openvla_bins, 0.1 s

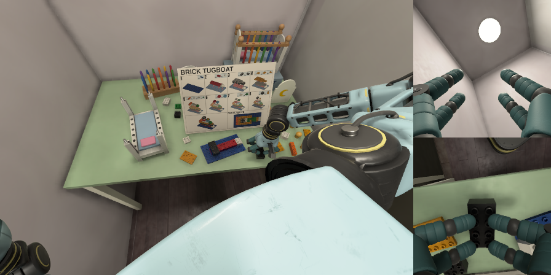R 233 58 695, 0 54 84, -100 -2 1, 12, tips 19 -14 108, 19 14 109, -19 15 109, -19 -15 109. L -315 84 148, 15 -74 -66, 81 -30 51, 46, tips 19 31 131, 19 -31 131, -19 -31 131, -19 31 131. Base. Head -34 57. Camera 659, 0 -54 -84

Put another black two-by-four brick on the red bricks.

125 123 121 128 127 127 0 128 128 127 128 128 127 128 128 128 128 128 128 128 128 128 128 128 128 106 128 128 128 128 128 128 128 128 128 128 128 128 128 128 128 128 128
